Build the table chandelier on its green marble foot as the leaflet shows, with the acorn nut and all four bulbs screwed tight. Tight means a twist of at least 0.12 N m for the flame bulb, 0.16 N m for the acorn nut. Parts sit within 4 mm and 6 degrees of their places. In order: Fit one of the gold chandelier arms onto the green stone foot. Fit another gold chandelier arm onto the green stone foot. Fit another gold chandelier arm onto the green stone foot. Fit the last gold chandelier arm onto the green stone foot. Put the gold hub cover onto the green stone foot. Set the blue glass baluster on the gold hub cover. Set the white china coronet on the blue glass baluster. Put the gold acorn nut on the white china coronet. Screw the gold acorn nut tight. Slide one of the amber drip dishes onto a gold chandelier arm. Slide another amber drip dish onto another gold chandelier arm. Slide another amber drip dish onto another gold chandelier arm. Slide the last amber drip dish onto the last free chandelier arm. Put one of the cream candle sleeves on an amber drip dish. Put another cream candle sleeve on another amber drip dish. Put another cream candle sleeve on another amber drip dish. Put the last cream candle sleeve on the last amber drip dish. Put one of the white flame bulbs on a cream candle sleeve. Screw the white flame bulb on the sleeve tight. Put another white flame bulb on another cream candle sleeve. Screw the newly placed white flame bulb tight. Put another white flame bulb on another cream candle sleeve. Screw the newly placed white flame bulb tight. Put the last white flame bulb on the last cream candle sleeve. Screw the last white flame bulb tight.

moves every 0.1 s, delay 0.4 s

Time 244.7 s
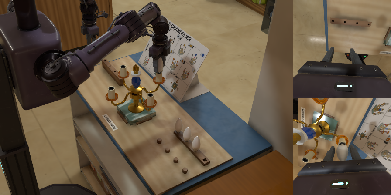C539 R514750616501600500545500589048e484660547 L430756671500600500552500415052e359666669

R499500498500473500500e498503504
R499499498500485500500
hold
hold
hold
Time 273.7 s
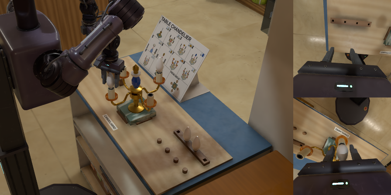C539 R461750583497600500407497537048e483635525 L430756671500600500552500415052e360666669

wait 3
R500499498
hold
hold
R499500498500500500460
R499500498500500500460
R499500498500500500460
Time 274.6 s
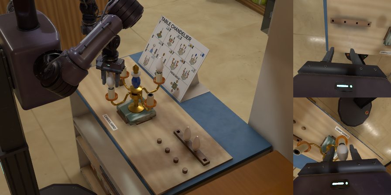C539 R462750583497600500404497529048e482634525 L430756671500600500552500415052e360666669

R500499499501500500460
R500499499500500499490e497498502
R500499499500500499490e497498503
R500499498501501500490e499500501
R501499498501508500500
R500499499500518500500
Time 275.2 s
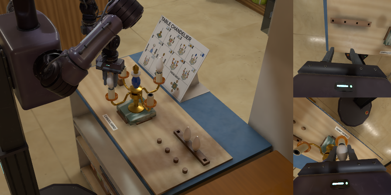C539 R461750583497600500404497529033e482634525 L430756671500600500552500415052e360666669

R500500499500531500500
R500500499501543499500
R500500499501549500500e509510497
R501500498500551500500
R501500498500552500500
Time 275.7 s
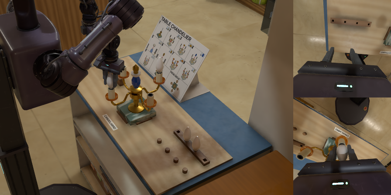C539 R461750583497600500412497548033e483634525 L430756671500600500552500415052e360666669

R500500498500553500500
R500500498500553500500e507511501
R500500498500553500500
R500500498500552500500
R500500498500552500500e505510503
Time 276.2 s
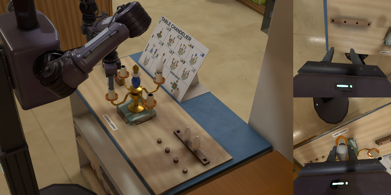C539 R461750583498600503478497598033e489641522 L430756671500600500552500415052e360666669

R500499498500553500500
R500499498500553500500
R499500498500552500500e504510504
R499500498500552500500
R499499498500551500500e503509504
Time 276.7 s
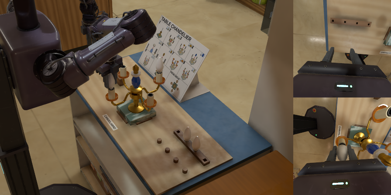C539 R462750583501600503572497570033e493647522 L430756671500600500552500415052e360666669

R499499498500548500500
R499499498501538500500
R498499498501527500500e505514501
R498499498500515500500e506515501
hold
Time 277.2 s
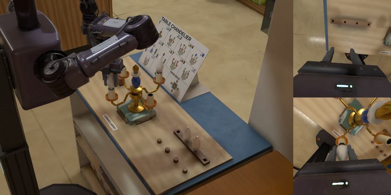C539 R462750583503600500595497468033e495652524 L430756671500600500552500415052e359666669

hold
hold
R499499498500500500500
hold
hold
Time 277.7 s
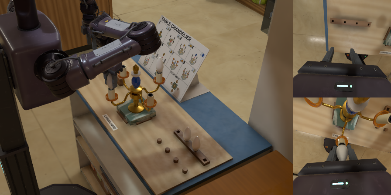C539 R462750583503600499578497437033e497658525 L430756671500600500552500415052e359666669

hold
R499499498500500500500
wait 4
R499499498500499500514
hold
hold
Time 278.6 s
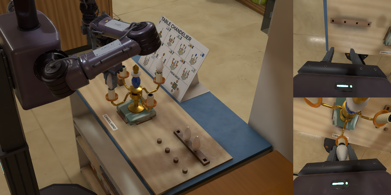C539 R462750583503600499577497437033e497658524 L430756671500600500552500415052e359666669

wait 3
R500500499
hold
R500500499500495500500e498495501
R499499499500486500500e494486501
R498498498501474500500
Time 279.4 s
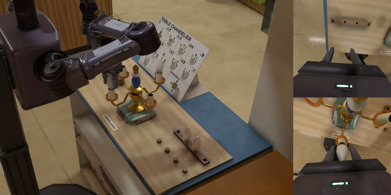C539 R462750583503600499578497437047e497658524 L430756671500600500552500415052e359666669

R498499498501462500500e496489498
R499500499500454500500
R500499499500451500500
R500499499500449500500
R500499498500448500500
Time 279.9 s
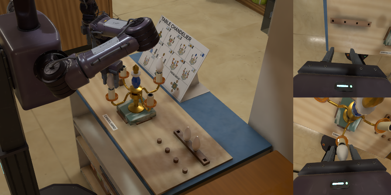C539 R462750583503600500590497456047e496654524 L430756671500600500552500415052e359666669

R499499498500448500500
R499500498501449500500
R499500499501449500500e495491499
R499499499500448499500
R499499499500448499500
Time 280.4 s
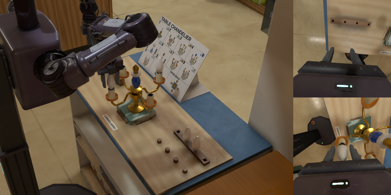C539 R462750583502600503588497547047e494650523 L430756671500600500552500415052e360666669

R500500498500448500500e494490501
R500499498500448500500
R500499498500449500500
R499499498500449500500e490489505
R499499499501448500500
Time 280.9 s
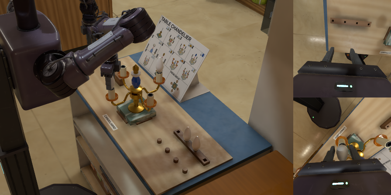C539 R461750583499600503508497600047e492645522 L430756671500600500552500415052e360666669

R499500498500448500500e489488506
R500500498500448500500
R500499499500448500500e486488508
R500499499500449500500
R500499498500449500500
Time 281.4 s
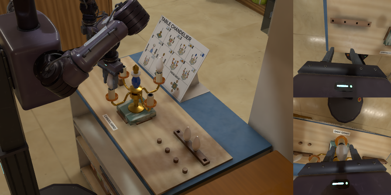C539 R461750583497600500421497561047e486638524 L430756671500600500552500415052e360666669

R500500498500448500500e484489508
R500500498500448500500
R500499499500449500500
R500499499500449500500e482490507
R500499499500448500500
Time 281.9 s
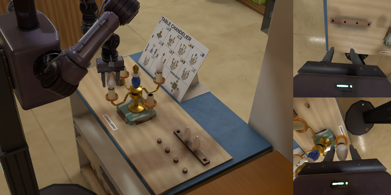C539 R461750583498600497406497466047e479632527 L430756671500600500552500415052e360666669

R499499498500449501500
R499500498500452501500e483492506
R500500498500459500500
R500499499500469500500
R499499499500481500500
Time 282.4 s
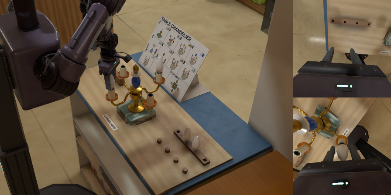C539 R462750583502600497478497402047e468626531 L430756671500600500552500415052e360666669

R500500499500492500500
hold
hold
R499499498
R499499498501501500494
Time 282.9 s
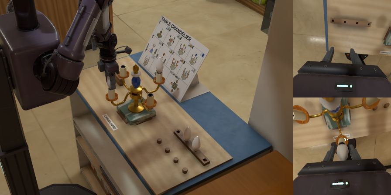C539 R462750583503600498545497411047e461622532 L430756671500600500552500415052e360666669

hold
R500499499500500500500
R500499499500500500494
hold
R499500498500500500494
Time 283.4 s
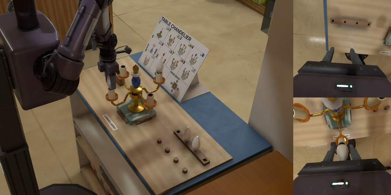C539 R462750583503600498546497411047e461622532 L430756671500600500552500415052e360666669

hold
R499500499500500500494
hold
R499499499500500500494
R499499499500504500500
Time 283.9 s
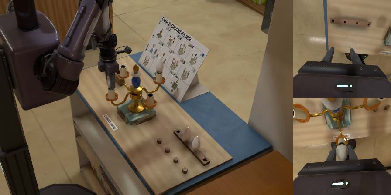C539 R462750583503600498546497411034e462622532 L430756671500600500552500415052e360666669

R499500498500513500500
R499500498500526500500
R500500498500539500500
R500500498500547500500
R500500498500551500500e517510497
R499500498500552501500
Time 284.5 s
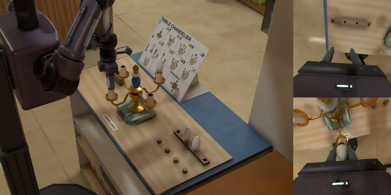C539 R462750583503600498532497405034e463622532 L430756671500600500552500415052e360666669

R499500498500552501500
R499500498500552501500
R499500498500553501500e516511496
R499500498500553501500
R499500498500552501500
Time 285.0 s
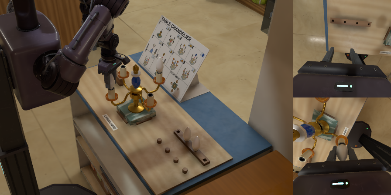C539 R462750583500600497443498418034e472627529 L430756671500600500552500415052e360666669

R499500498500552501500
R499500498500553501500e514513494
R499500498500553501500
R499500498500552501500
R499500498501551501500e511512496
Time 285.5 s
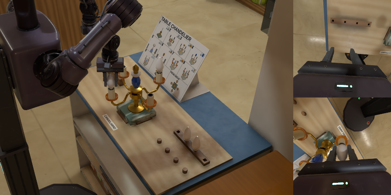C539 R462750583497600499400497505034e482634526 L430756671500600500552500415052e360666669

R499500498501550501500
R500500498501544501500
R501500498500533501500
R502500498500522501504
hold
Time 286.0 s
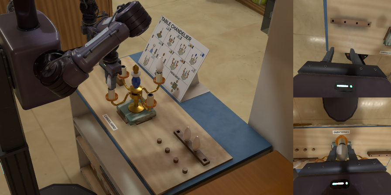C539 R462751583498600503450497587034e488640523 L430756671500600500552500415052e360666669

R501500497501504500500
R501500497501503500504
hold
hold
hold
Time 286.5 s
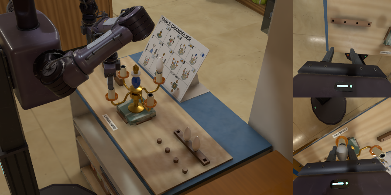C539 R461750583498600503489497599034e491644522 L430756671500600500552500415052e360665669

hold
hold
R500499498500500500500
hold
hold
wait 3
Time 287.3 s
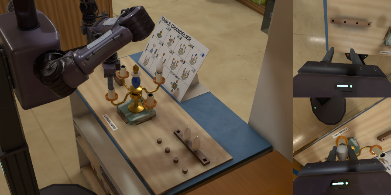C539 R461750583499600503490497599034e491644522 L430756671500600500552500415052e360665669

hold
hold
R499499498500500500524
hold
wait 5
R500500499
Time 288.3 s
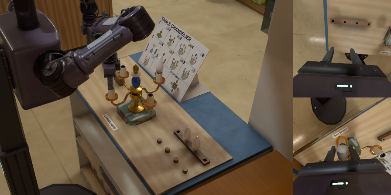C539 R461750583499600503490497599051e491644522 L430756671500600500552500415052e360665669

hold
hold
R500488497501501500500
R501475497
R501465497
R502460496
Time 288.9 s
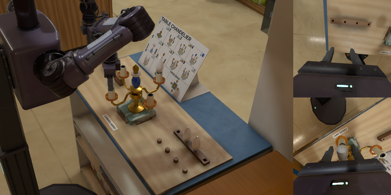C539 R461750583499600503490497599058e491644522 L430756671500600500552500415052e360665669

R507462494500497500500
R515470491500494500500e493486479
R531485485500489500500e497492476
R546498478499483500500
R553509475499476500500
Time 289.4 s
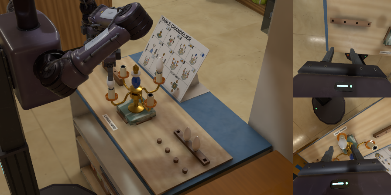C539 R462734582499600504490496599058e489638515 L430756671500600500552500415052e360665669

R555516475500469499500
R554520475500460499500e502504488
R552522476500454498500e501502495
R550524477500450498500e503503501
R550527477500449498500e506507504
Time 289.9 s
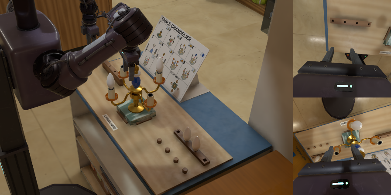C539 R485731573497600503458496591058e489635500 L430756671500600500552500415052e360665669

R549529478501451498500e513519501
R548530479501454498500e520532495
R548532478500460498500e521539495
R547535479500465499500e519541496
R542538481501473499500e517543498
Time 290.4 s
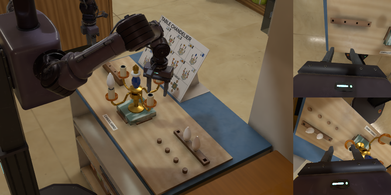C539 R514745561498600500403498523058e491638497 L430756671500600500552500415052e359665669

R536539484501480499500e515545502
R524533489500487499500e510537504
R512525494500492499500e506526506
R503513498e503514504
R499503499
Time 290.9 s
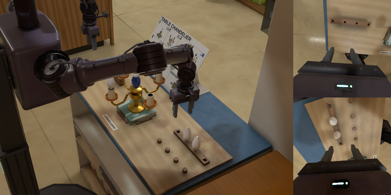C539 R540765550499600501409499459058e501658494 L430756671500600500552500415052e359666669

hold
hold
hold
hold
R499500500
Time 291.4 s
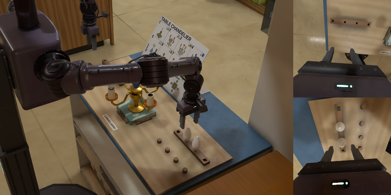C539 R545774548500600501414500449058e504670494 L430756671500600500552500415052e359666669

R499499500
R499499500
hold
hold
hold
R499509500500499500500e502510505
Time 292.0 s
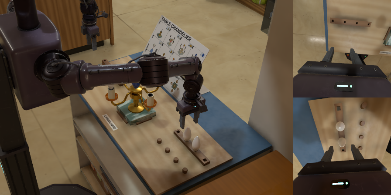C539 R545774548500600501414500449058e504670495 L430756671500600500552500415052e359666669

R499519501e503518508
R499527501499499500500e503521511
R499530500
R499528499
R499522499
R499517499
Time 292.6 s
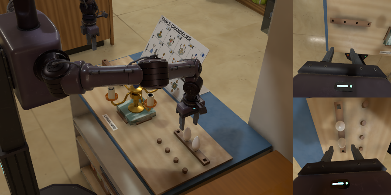C539 R545778549499600500414500449058e505673496 L430756671500600500552500415052e359665669

R499513499
R499507499
hold
hold
hold
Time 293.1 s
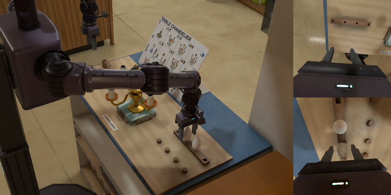C539 R545793549499600500415499448058e505682500 L430756671500600500552500415052e359666669

hold
R499499498
hold
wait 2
R499499499500500500460
R499499499500500500460
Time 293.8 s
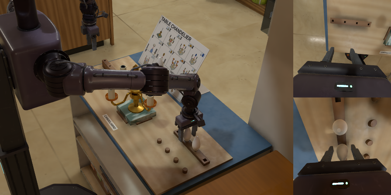C539 R545795549500600500415500448058e505683500 L430756671500600500552500415052e359666669

R499499499501500500460
hold
R499499499500500499460
R499499499500500500465
R499500499500500500500
R499500499
R499494499
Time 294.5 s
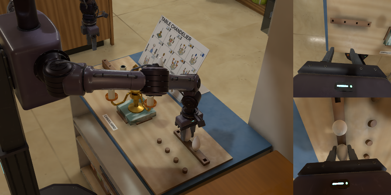C539 R545794549500600500415500448034e505683500 L430756671500600500552500415052e359666669

R499484499
R495471501500497500500
R488460505500493500500
R480454510500488500500
R474452514500482500500
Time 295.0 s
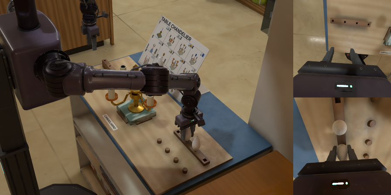C539 R545793549500600500415500448033e505682499 L430756671500600500552500415052e359666669

R471453517499476500500
R469455518499470501500
R467456519499467501500
R466457519500467500500
R464460520500470500500
